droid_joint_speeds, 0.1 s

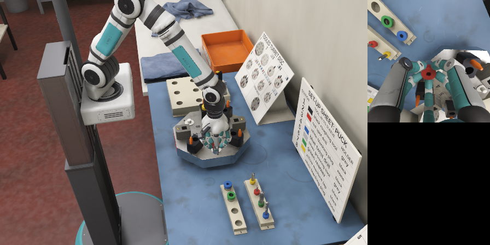R joints 31 27 117 0 36 -114, 463 -240 167, 0 -1 -100, 12 99 -1, 27, tips 0 -21 146, 20 -6 146, 12 17 146, -13 18 146, -21 -7 146. Torso joints 818. Base. Camera 245 -1310 1192, 7 77 -64, 99 -15 -6

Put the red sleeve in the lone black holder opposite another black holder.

[-0.26, -0.54, 0.66, -0.06, -0.11, 0.47, 0.92, 0.000, 0.000, 0.000, 0.000, 0.000, 0.000, 0.000, 0.000, 0.000, 0.000, 0.000, 0.000, 0.000, 0.000, 0.000, 0.000, 0.000, 0.000, 0.00]
